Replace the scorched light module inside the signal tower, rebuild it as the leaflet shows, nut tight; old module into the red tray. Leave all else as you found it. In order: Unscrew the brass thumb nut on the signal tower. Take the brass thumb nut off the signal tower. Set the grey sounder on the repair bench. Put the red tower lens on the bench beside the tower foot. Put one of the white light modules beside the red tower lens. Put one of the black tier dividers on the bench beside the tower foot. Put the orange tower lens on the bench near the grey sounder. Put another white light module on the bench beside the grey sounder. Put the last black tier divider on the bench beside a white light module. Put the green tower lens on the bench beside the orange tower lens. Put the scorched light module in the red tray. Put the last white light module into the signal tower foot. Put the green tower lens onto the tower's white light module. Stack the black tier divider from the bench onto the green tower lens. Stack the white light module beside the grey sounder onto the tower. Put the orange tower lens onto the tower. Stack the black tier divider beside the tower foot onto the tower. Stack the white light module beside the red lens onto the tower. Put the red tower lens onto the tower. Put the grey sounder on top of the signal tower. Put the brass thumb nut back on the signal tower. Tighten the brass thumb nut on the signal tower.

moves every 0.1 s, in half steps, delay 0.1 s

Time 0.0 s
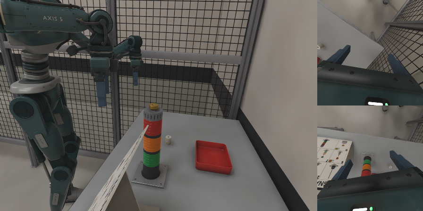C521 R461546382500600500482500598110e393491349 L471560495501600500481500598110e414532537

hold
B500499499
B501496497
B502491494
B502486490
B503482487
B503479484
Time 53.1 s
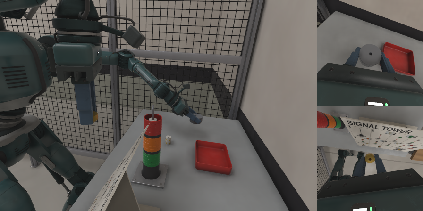C521 R471534324500600500519500402027e409503288 L555589441581558497497500400055e459532489

L510578512
L502564502
L498548500
L498534498
L498524500
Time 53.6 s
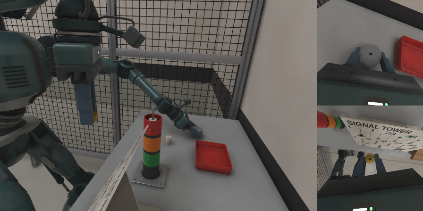C521 R471534324500600500519500402027e409503288 L557607444581558499498500400055e459542484

L500512500
hold
hold
L498510500500500502523
hold
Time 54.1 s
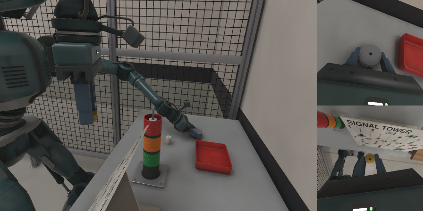C521 R470534324500600500519500402027e409503288 L557608444582557499498500400056e459543484

hold
hold
L498496498
L490484500
L478466500
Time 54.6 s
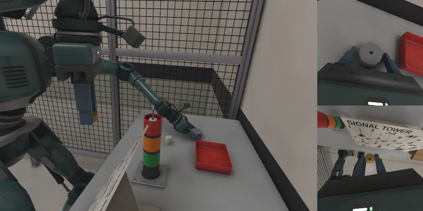C521 R471534324500600500519500402027e409503288 L557609443581558499498500400078e459542485

L460444495500502500500
L444434483500504500500e489452548
L430438469500506500500
L423448457500508500500
L419454449500510500500
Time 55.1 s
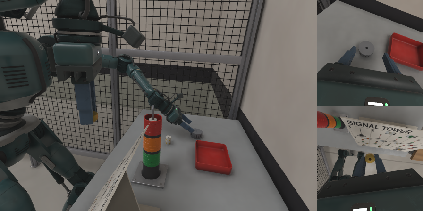C521 R471534324500600500519500402027e409503288 L543595439581558496495500400078e456532496

L419458447500512500500
L417460445500512500500
L419458445500512500500
L421458443500512500500
L423456439500512500500
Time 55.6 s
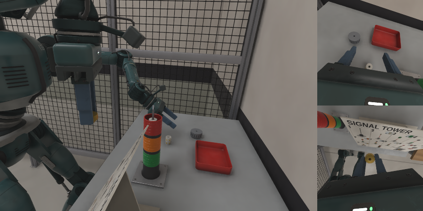C521 R471534324500600500519500402027e409503288 L521583424581558487484500401078e454528499

L427456435500512500500
L433456429500512500500e519476466
Re500496500 L441454425500512500500e523472454
L445454421500512502500
L447452419500514502500
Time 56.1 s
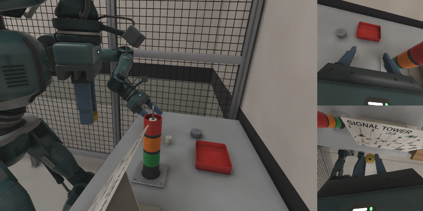C521 R471534324500600500519500402027e409503288 L503571406579557478474500404078e459522490

L449450417500514500500
L453452417500512500500
L455456421500512500500
L465464437500510500500
L477476460500506500500
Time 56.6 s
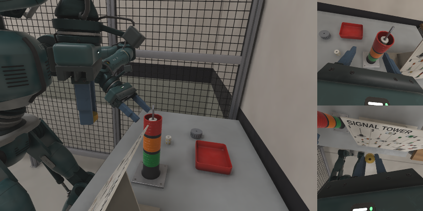C521 R471534324500600500519500402027e409503288 L490559385576558469462500407078e463516474

L488488480
L496498494500502500500
hold
hold
hold
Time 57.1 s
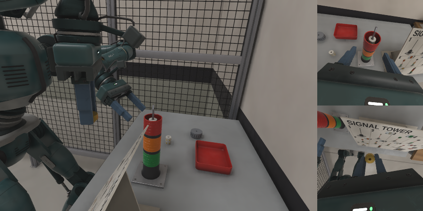C521 R471534324500600500519500402027e409503288 L488557381575558468460500408078e463515471

L516506492
L534512485
L550518477
L556520475
L550518477
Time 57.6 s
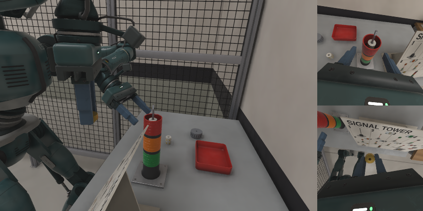C521 R471534324500600500519500402027e409503288 L496560377575558468461500408078e464518468

L540514483
L524506490
hold
hold
L498500500500500500467
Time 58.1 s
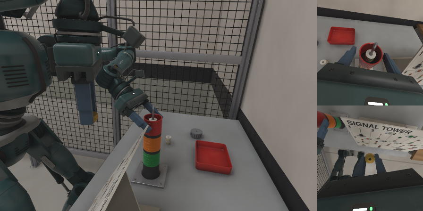C521 R471534324500600500519500402027e409503288 L503562374575558468460500408078e464519466

L500500500
hold
hold
hold
hold
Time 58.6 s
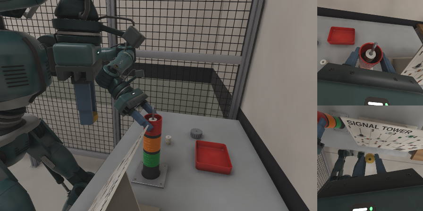C521 R471534324500600500519500402027e409503288 L503562374575558468460500408056e464519466

L500496500
L500480500
L500458500
L502428500
L502406500
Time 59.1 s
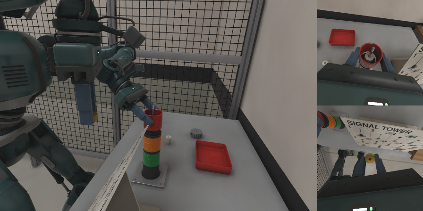C521 R471534324500600500519500402027e409503288 L503553374575558468460500408056e464515467

L502400500e490444504
L504408504e488448506
L512432522
L523458546500498500500
L535488571
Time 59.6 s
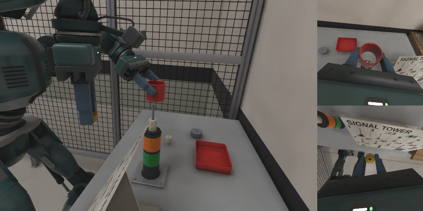C521 R471534324500600500519500402027e409503288 L505533379575558468461500408056e461504471

L541512583
L537548575500498500500
L527574558
L515594536500498500500
L510604522500498500500
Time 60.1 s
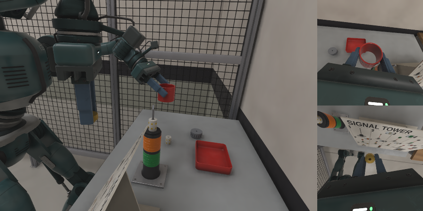C521 R471534324500600500519500402027e409503288 L513546396575558469462500407056e459513487

L506608512
L504608510500498500500e504550500
L502608510
L502608510
L502610510500498500500
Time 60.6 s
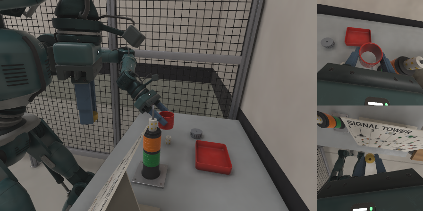C521 R471534324500600500519500402027e409502288 L515576399576558470464500407056e460528487

L502604508
L500600504
L500590502
L498570500
L498550500
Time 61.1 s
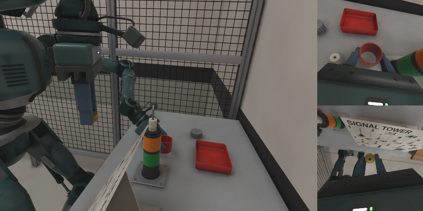C521 R471534324500600500519500402027e409502288 L515600400576558471464500407056e458542484

L500534502
L500526500
L500514500
L498504500
hold
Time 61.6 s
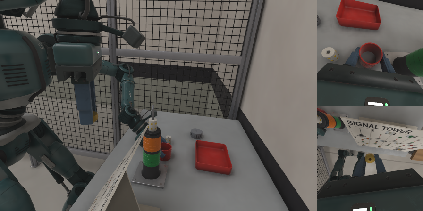C521 R471534324500600500519500402027e409502288 L516606400576558471464500407056e458546483

hold
L500502500500500500522
hold
hold
hold
L498496500
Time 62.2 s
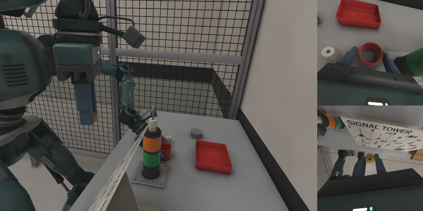C521 R471534324500600500519500402027e409502288 L515606400576558471464500407078e458546483

L490484504
L482466508
L470442512
L460422511500500500468
L456410507500502500500
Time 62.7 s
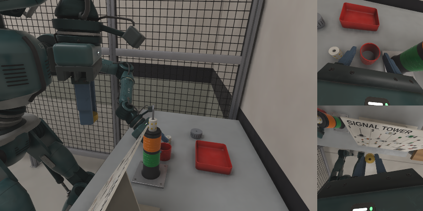C521 R471534324500600500519500402027e409502288 L510597402576558471464500407078e457540489

L456408499
L456410483500502500500
L457416467500502500500
L457422451500502500500
L457428439500502500500
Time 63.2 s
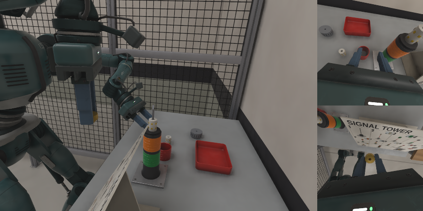C521 R471534324500600500519500402027e409502288 L498574398576557469462500407046e459530488

L459434433500502500500e523460434
L463442433500502500500e519466430
L471456448e515478444
L479470464e507486460
L488486482e504490482
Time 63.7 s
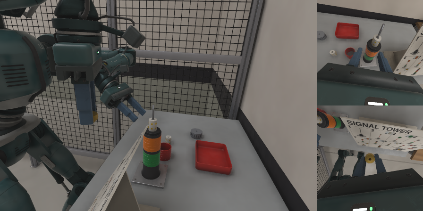C521 R471534324500600500519500402027e409502288 L488559382575558468461500408046e464523472

hold
hold
hold
hold
L500498500
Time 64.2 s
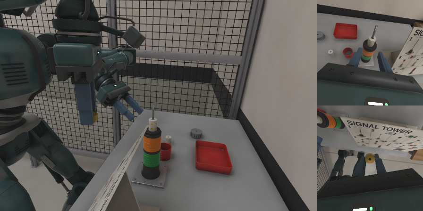C521 R471534324500600500519500402027e409502288 L488558381575557468461500408046e464522471

hold
hold
L516506492
L534512485
L550518479
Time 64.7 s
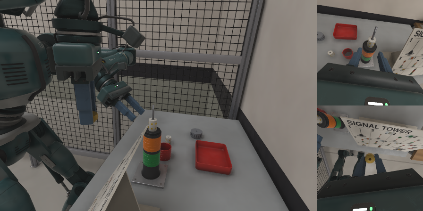C521 R471534324500600500519500402027e409502288 L491559379575557468461500408046e464523470

L558520475
L552518479
L540514483500502500500
L522508490
hold
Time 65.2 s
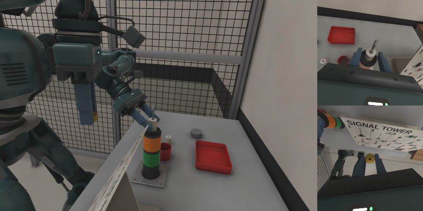C521 R471534324500600500519500402027e409502288 L503563374575558467460500408046e464525467

hold
L500500500500500500467
hold
hold
hold
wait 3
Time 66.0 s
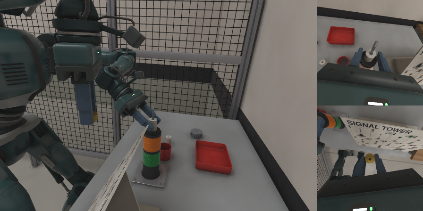C521 R471534324500600500519500402027e409502288 L503563374575558467460500408033e464525467

hold
hold
hold
L500496502
L500478502
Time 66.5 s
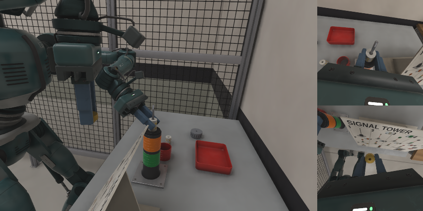C521 R471534324500600500519500402027e409502288 L503563374575558467460500408024e464525467

L500456500
L502426500
L502404500
L502396500
L502406506500498500500
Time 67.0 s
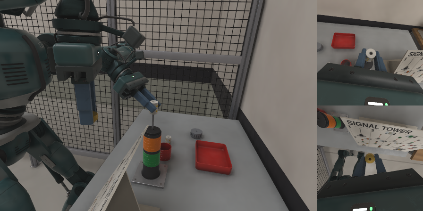C521 R471534324500600500519500402027e409502288 L503543374575558467460500408024e464514467

L500430526500496500500
L495458552500496500500
L491486578500494500500
L489514594500490500500
L489550584500490500500
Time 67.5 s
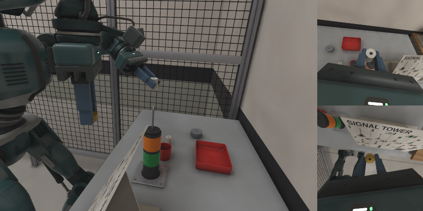C521 R471534324500600500519500402027e409502288 L501534390577557471465499406024e461510480

L491580564500490500500
L495600540502490500500
L496608524502490500500
L496612514500492500500
L498610510500492500500
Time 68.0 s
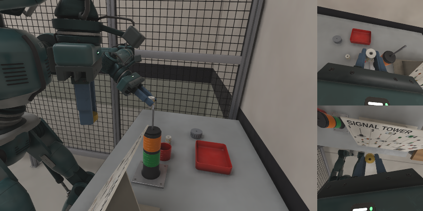C521 R471534324500600500519500402027e409502288 L500559400579558478473500404024e460524487

L498610510500492500500e500554494
L496610512500492500500e498554490
L498608512500492500500e496556492
L498606510500494500500e494554490
L496604506500496500500
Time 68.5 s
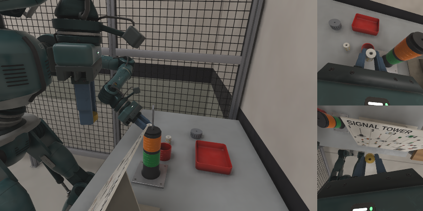C521 R471534324500600500519500402027e409503288 L500589403580557484480500402024e459539485

L496596504
L498574502
L498554500
L500536500
L500526500
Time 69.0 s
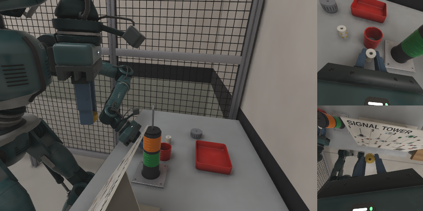C521 R471534324500600500519500402027e409503288 L499607404580557485481500402024e457549482

L500514500
hold
hold
L498502500500500502522
hold
hold
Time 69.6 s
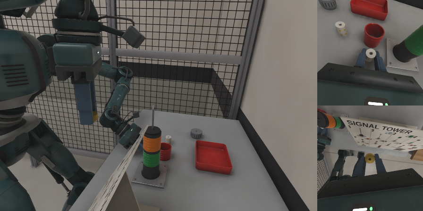C521 R471534324500600500519500402027e409503288 L499609404580558485481500402032e457550482

hold
hold
hold
L496490502
L486476504
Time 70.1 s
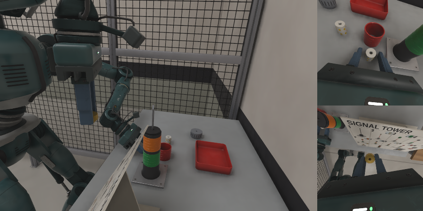C521 R471534324500600500519500402027e409503288 L499608404580558485481500402046e457549482

L476452500
L466428493500504500500
L466414477500508500532
L475410460500510500500
L483412446500514500500
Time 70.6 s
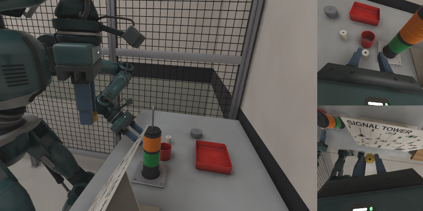C521 R471534324500600500519500402027e409503288 L491590399579558480476500403056e459542483

L485412440500516500500e519452466
L487414440500516500500e517452464
L487416442500514500500e515452464
L489428450500512500500
L491446462500510500500
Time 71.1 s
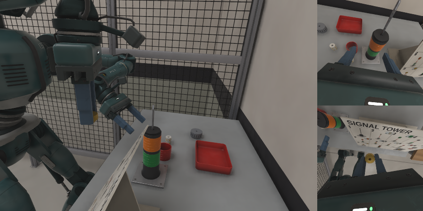C521 R471534324500600500519500402027e409502288 L487567384576558470463500407078e463530473

L494468478500506500500
L498486490
hold
hold
hold
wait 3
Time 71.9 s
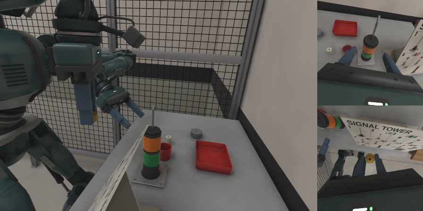C521 R471534324500600500519500402027e409502288 L487563381575558468461500408078e464527471

L500500502
hold
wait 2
L516506492
L534512487
L550518479
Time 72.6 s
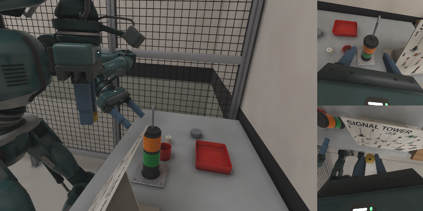C521 R471534324500600500519500402027e409502288 L489564380575558468461500408078e464528471

L558520475
L552518477
L542514483
L522506490
hold
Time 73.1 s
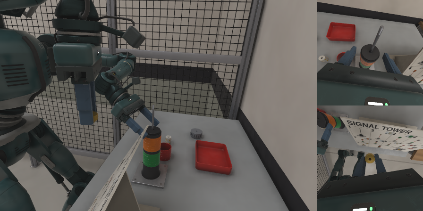C521 R471534324500600500519500402027e409502288 L502568375575558468461500408078e464530467

hold
L500500502498500498467
hold
hold
hold
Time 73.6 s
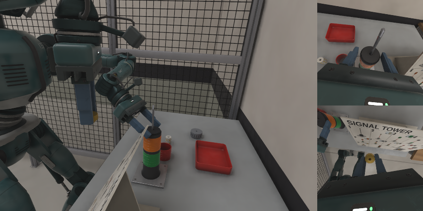C521 R471534324500600500519500402027e409502288 L502568375575557467461499408057e464530468

L500500500
hold
L500498500
L500480500
L500456500
L502426502
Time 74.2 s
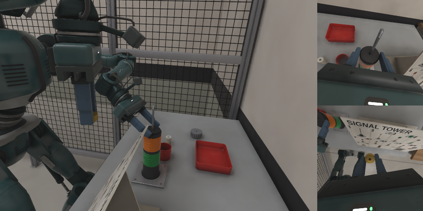C521 R471534324500600500519500402027e409502288 L502566375575557468461500408055e464528468

L502404502
L502394502
L500400502502500500500
L490420510
L474444522
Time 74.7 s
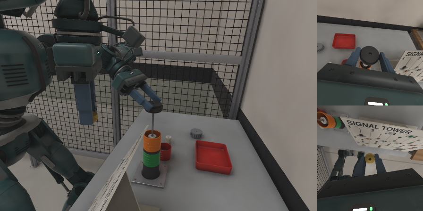C521 R471534324500600500519500402027e409502288 L501541375575557468460500408055e464515468

L447474537
L427500549500498500500
L429538549
L441568539500498500500
L462592525500498502500
